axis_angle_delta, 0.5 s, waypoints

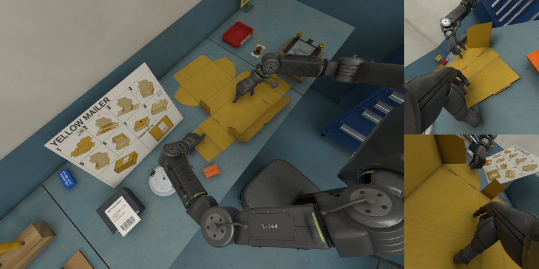R 537 -53 11, 1 1 -100, 34 94 1, 60, tips 12 -11 102, 13 87 104, 5 37 63, -8 34 55, -18 32 50. L 514 265 3, 3 -20 -98, -12 97 -21, 29, tips 12 -11 91, 13 -68 91, 5 -37 62, -8 -34 56, -18 -33 50. Base. Camera 287 425 800, 29 -24 -93, -69 -72 -3

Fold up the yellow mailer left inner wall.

right position: -0.3 0.2 -1.3; rotation: -0.56 0.83 0.05 0.8; gripper: 4.5; thumb: 0.3 0.5 0.2; index: 0.3 -1.2 0.3; middle: 0.0 0.0 0.0; ring: 0.0 0.0 0.0; little: 0.0 0.0 0.0
left position: 0.0 -1.1 -0.3; rotation: -0.26 0.83 -0.49 0.2; gripper: 2.9; thumb: 0.0 0.0 0.0; index: 0.0 0.0 0.0; middle: 0.0 0.0 0.0; ring: 0.0 0.0 0.0; little: 0.0 0.0 0.0
base: 0.0 0.0 0.0
